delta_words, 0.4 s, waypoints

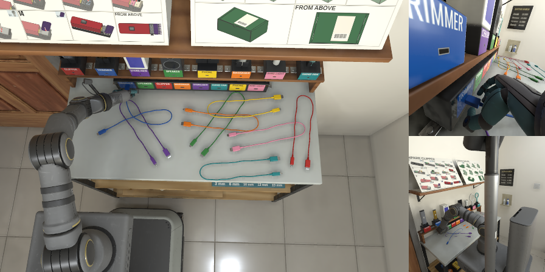R -295 1118 524, 6 79 61, 100 -8 0, 19, tips 14 17 91, 14 61 92, 6 36 60. Base. Camera 1145, 0 96 29, 100 0 0

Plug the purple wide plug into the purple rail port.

R left 13 up 58 near 126 close 1t500500500i500500500m500500501 B500500500
